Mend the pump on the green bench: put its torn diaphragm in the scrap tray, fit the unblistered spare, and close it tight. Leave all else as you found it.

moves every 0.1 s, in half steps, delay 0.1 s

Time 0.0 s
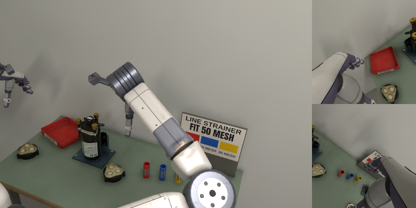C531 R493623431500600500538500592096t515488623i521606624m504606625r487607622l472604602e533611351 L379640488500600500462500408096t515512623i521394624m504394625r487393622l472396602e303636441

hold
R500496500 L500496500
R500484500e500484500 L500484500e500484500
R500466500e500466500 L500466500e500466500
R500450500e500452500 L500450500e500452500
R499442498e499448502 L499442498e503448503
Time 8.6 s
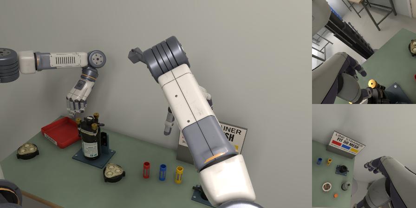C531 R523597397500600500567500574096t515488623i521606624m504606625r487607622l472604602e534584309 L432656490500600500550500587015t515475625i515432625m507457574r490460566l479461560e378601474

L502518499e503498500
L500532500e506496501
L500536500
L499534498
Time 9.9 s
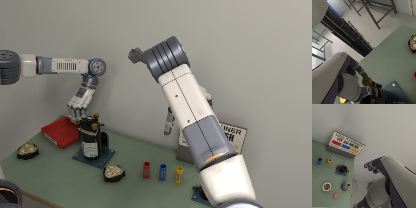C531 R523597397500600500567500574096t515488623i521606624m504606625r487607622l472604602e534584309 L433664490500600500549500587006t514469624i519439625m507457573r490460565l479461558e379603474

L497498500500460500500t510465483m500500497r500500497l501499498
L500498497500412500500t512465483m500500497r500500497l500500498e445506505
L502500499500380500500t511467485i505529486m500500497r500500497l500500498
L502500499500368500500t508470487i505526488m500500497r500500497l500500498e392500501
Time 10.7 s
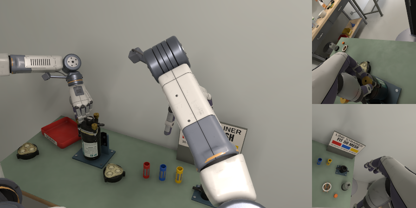C531 R523597398500600500567500574096t515488623i521606624m504606625r487607622l472604602e534584309 L433664491499600501441499581006t517468624i516438625m507456565r490460558l479459553e352603473

Re500502500 L500498497499386498500t501491497i500509497l501500500e414466473
L500498497500404497500t500497500i499500500m499500510r500501509l501502508
L500498497502418499500t500491499i501506499m499500509r500500507l500502507
L500500497502424499500t501483495i502513496m500499503r499499502l500500502
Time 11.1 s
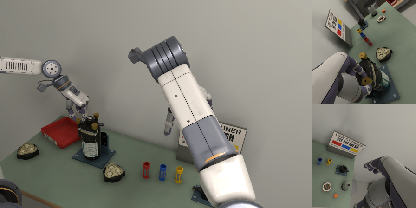C531 R523597397500600500567500574096t515488623i521606624m504606625r487607622l472604602e534584309 L433664491499600500401499516007t515469624i515437625m507457566r491460560l479460554e336599469

L502502499500424500500t503479493i502517494m500500497r500500497
L503502500500424500500t504484495i502514495r500500497e492480496
L503500500500426500500t504488497i501510497m500500497r500500497l500499498
L503500500500422500500t504489497i502509497m500500497l500499498
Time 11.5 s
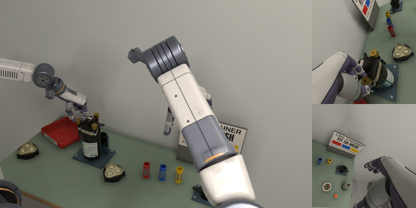C531 R523597397500600500567500574096t515488623i521606624m504606625r487607622l472604602e534584309 L433664490500600500406500466006t513468624i515437625m506457569r490460561l479460556e331596467

L501500502500416500500t503489497i501508498m500500497r500499497l500499498
L501500502500408500500t503490497m500500497l500499498
L503500500501396502500t503488497i501510497r500499498l500499498e573492526
L503500500501382502500t502489497m500499498r499499498l500499498
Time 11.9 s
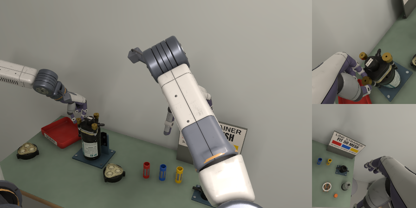C531 R523596397500600500567500574096t515488623i521606624m504606625r487607622l472604602e534585309 L433664490500600499438500422007t515468624i515436625m506457565r490459558l478459553e336595469

L501500502501370502500i502510497e617488529
L501500502501366502500i502509497m500499499r500499499l500500499
L501500502500368503500
L500500500500370503500t503486496i501511497e613516507
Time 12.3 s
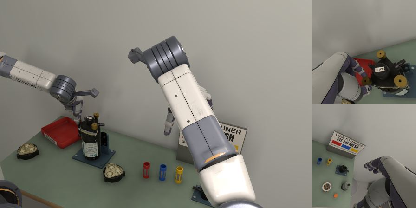C531 R523597397500600500567500574096t515488623i521606624m504606625r487607622l472604602e534584309 L433663490501600500516500401007t514469624i516437625m506456563r490458556l478458551e356594474

L500500500500406503500t503483495i501513496
L500500500500454503500t504482494i502515495
Lt503484495i502514496
Lt504485495i502512496
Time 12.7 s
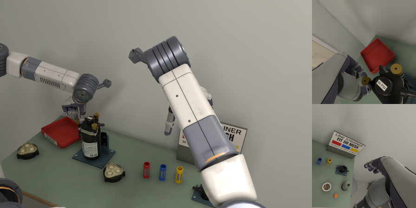C531 R523597397500600500567500574096t515488623i521606624m504606625r487607622l472604602e534584309 L433664490501600501571500430007t514468624i515437625m506455563r490457556l478458551e371596475

Lt503486496
Lt501491498i501507498
L500498500498502501500t500498500i500501500
L498498501500522500500t500501500i500498500
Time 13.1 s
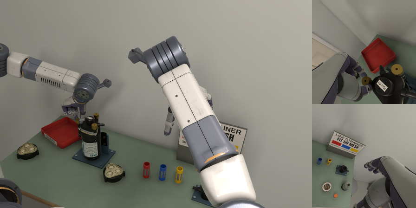C531 R523597397500600500567500574096t515488623i521606624m504606625r487607622l472604602e534584309 L433664490500600500572500430007t515468624i515437625m506455563r490457556l478458551e371597475

L498496501500566500500t500503500i500497500
L498494501500608500500e416480496
L499492498500628500500i500499500
L499492498499632498500i500501500
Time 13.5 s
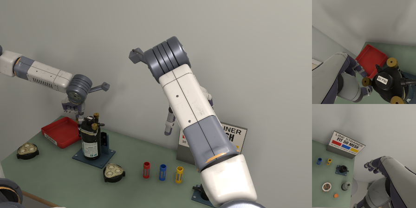C531 R523597397500600500567500574096t515488623i521606624m504606625r487607622l472604602e534584309 L433663491500600500540500409012t515472625i515434625m506455563r490457556l478458551e363595474

L499494498499632498500e380500473
L499496498500626500500t500502499m500501505r500502503l500500502
L502496499502612499500i500499500m500500506r500502507l501502505e413498471
L500498500500598497500m500500504l501503505
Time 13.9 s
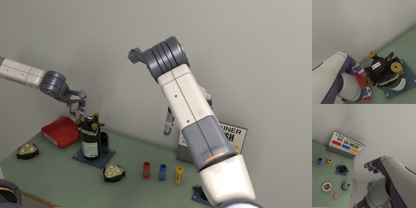C531 R523597397500600500567500574096t515488623i521606624m504606625r487607622l472604602e534584309 L433662490499600499456499410012t514472624i515434625m506456564r490458557l478458551e341594470

L500500500499588498500m500500506r500500503l501502504
L500500500499582498500r500500502l500500503
L501500502499578498500m500500505r500500502l500500502
L500500503499576498500l500500502e500498500
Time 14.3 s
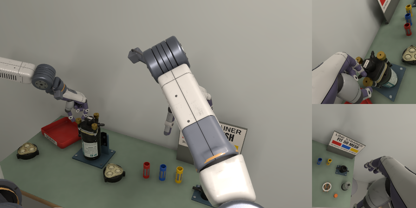C531 R523597397500600500567500574096t515488623i521606624m504606625r487607622l472604602e534584309 L433662490499600500415499447014t514474624i515433625m506456571r490459563l479461557e332594467

L500500500500576500500r500500502
L502498499502578499500e521502509
L502500499499580498500
L501500502499588498500
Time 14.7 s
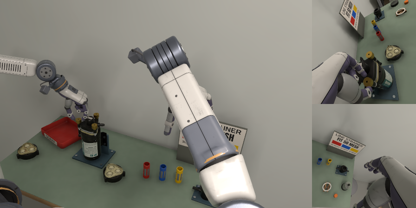C531 R523597397500600500567500574096t515488623i521606624m504606625r487607622l472604602e534584309 L433662490499600500400499503014t514474624i515433625m507456574r490459565l478461559e334594468

L500500500500604500500
L502500499500616500500e594514528
L502502499500626500500
L502504499500630500500e626504521
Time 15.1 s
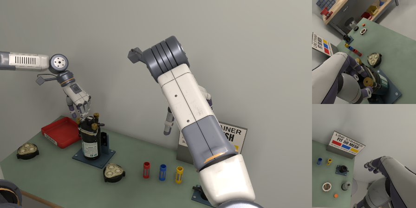C531 R523596397500600500567500574096t515488623i521606624m504606625r487607622l472604602e534584309 L432662490500600500423499564014t514474624i515433625m507456574r490459566l478461559e346598472

L500506497500632500500
L500506500501632502500e620500502
L498508501501632502500
L498506501502612503500t501497500i500504500e581494493
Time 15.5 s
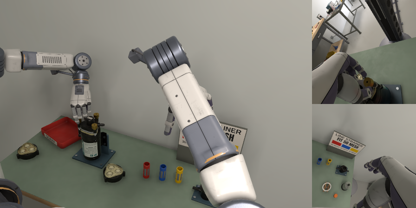C531 R523597397500600500567500574096t515488623i521606624m504606625r487607622l472604602e534584309 L433663490501600500501500600014t514474624i515433625m507456574r490459566l478461559e369599475

L498504501501564504500
Li500504500
L497502502501502502500t500500501i500501500
L498502501t501487497i502513496m500500499r500500499l501500499
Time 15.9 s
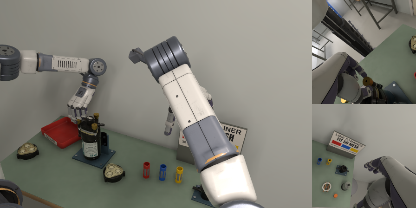C531 R523597397500600500567500574096t515488623i521606624m504606625r487607622l472604602e534584309 L433663490500600500549500587010t515472624i515437625m507456574r490459566l478461559e380598474

Lt503473490i505526489m500500497r500500497l501500497
Lt504467485i506531484
L500500500500496500500t503472488i505527487m500500497r500500497l500500497
L500500500500460500500t503472489m500500497r500500497
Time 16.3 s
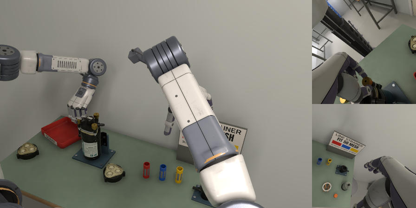C531 R523597397500600500567500574096t515488623i521606624m504606625r487607622l472604602e534584309 L433664490500600500549500587006t515469624i515439625m507456572r490459563l479460557e380599474

L500500500500414500500t502474490i504526489m500500497l500500498e443504506
L498500501500380500500t503476491i503524490m500500497r500500497l501499498
Re500498500 L500500500502370499500t505478492i501521491m500500497l501499498e388498502
L500500500502370499500t507482494i502518493m500500497r500499497l500499498
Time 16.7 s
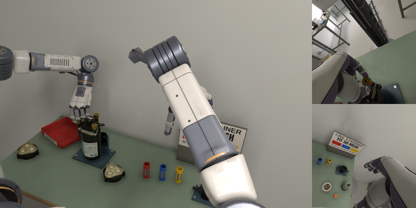C531 R523596397500600500567500574096t515488623i521606624m504606625r487607622l472604602e534584309 L433664490499600500503500600006t512469623i517439625m507456568r490460560l479460554e371599475

Re499500498 L500500500500370500500t506484495i503515495m500500497l500500498e376490486
L500500500499372498500t505486496i502513496m500500497r499499498l500499498
L500500500500376497500t504487496m500499498r499499499l500499499
L499500498500390497500i501512496e417478474
